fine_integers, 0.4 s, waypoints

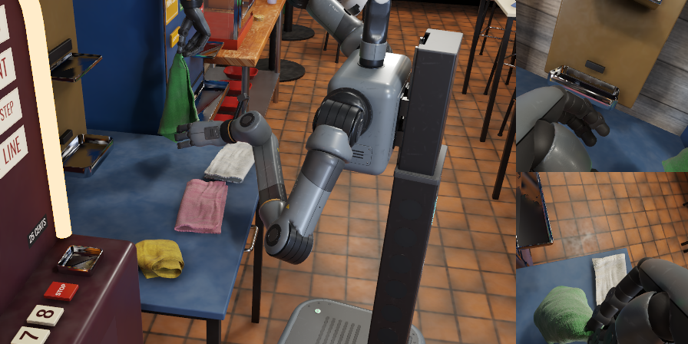R 623 -87 1122, 33 42 -85, -52 -67 -53, 0, tips 15 37 124, 24 52 125, 6 50 126, -13 48 121. L 511 86 947, 61 -60 -51, -73 -68 -8, 55, tips 17 -11 123, 27 -82 125, 6 -82 125, -16 -82 121. Base. Camera -198 1521 1705, 29 -83 -48, -94 -35 3
62291,-8695,112238,-24576,8472,-2548,0,1494,3728,12417,2389,5185,12512,560,5049,12588,-1261,4755,12086,51056,8556,94675,22542,-10328,13218,5491,1693,-1068,12329,2677,-8216,12477,560,-8203,12485,-1575,-8229,12107,0,0,0

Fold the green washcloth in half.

62008,-8522,112133,-24001,10302,-3097,29,2138,7382,10575,2194,3139,11524,560,3676,11870,-1304,4780,12085,50864,8532,95055,22621,-9118,13398,5470,1704,-1056,12329,2638,-8158,12477,560,-8171,12488,-1541,-8201,12108,-22,0,-3
